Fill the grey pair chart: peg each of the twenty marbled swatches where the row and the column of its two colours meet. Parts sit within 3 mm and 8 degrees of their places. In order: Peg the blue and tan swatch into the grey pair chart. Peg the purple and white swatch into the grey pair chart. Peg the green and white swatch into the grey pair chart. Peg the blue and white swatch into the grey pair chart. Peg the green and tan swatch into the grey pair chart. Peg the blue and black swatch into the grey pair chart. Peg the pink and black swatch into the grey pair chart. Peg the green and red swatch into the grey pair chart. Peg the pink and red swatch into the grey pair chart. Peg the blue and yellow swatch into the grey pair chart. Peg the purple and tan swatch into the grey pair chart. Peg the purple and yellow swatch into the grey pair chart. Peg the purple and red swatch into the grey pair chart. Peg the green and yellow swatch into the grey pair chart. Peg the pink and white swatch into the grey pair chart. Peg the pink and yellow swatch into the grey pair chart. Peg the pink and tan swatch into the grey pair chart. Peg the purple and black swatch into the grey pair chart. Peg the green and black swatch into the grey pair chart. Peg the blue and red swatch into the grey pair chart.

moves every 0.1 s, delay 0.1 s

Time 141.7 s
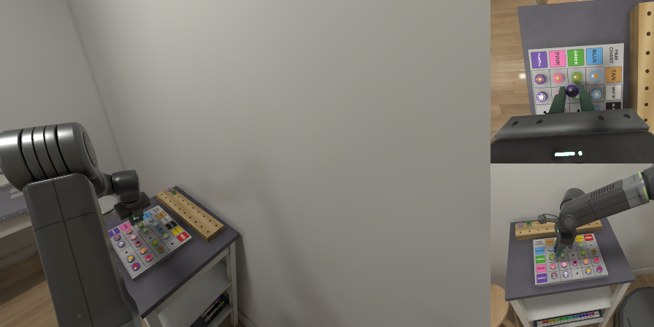C530 R386652398481597517566500575025e420534322

R498501450
R498502453
R499506465
R500509479
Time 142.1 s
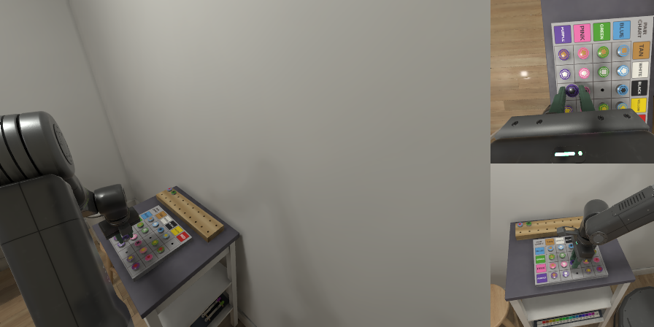C530 R386653381481597517566500575025e421528313

R500506490
hold
R501499499
hold
hold
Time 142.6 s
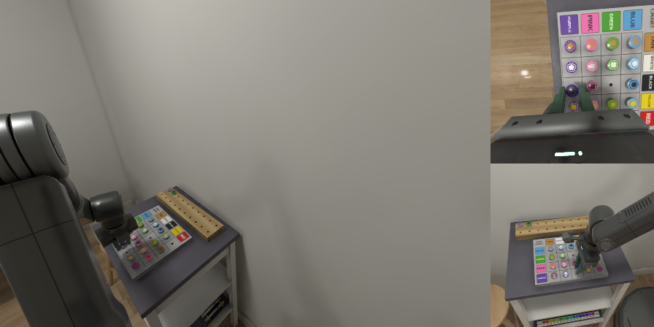C530 R386655377481597517566500575025e420528311

hold
R500508499
R500515499
R500515499
R501511499
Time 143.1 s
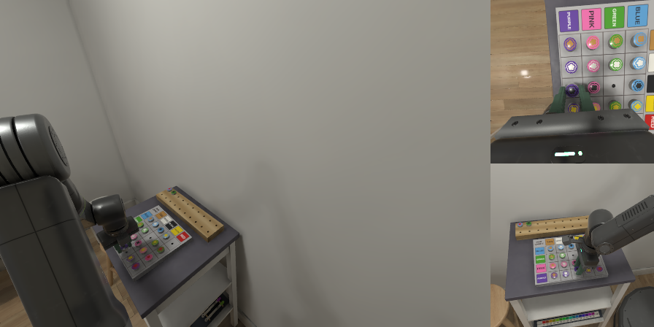C530 R385659377481597517566500575025e419529313

R501509499
R501509499
R500505500
hold
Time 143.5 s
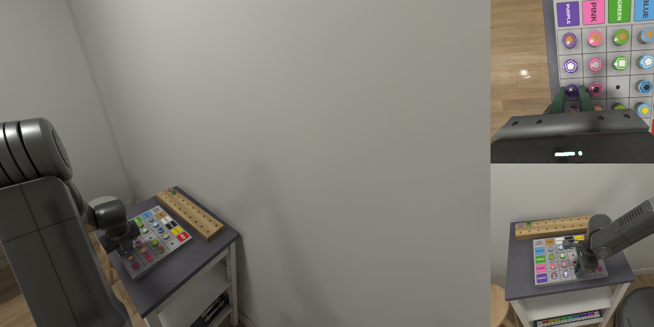C530 R386663377481597517566500575025e417531316

hold
R500499499500500501510
hold
hold
hold
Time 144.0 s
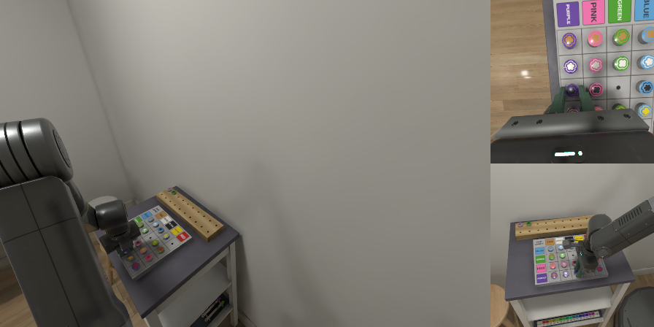C530 R385663377480597517566501575034e417532316

R501498499
R501491499
R501483501
R502478510
